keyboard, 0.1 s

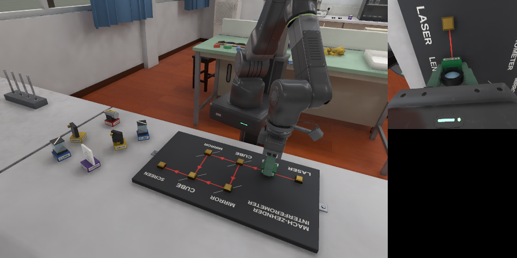R 231 451 527, 0 100 0, -42 0 -91, 40. Camera 486, 1 53 85, 100 -3 0

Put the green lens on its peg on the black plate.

> f1 x6
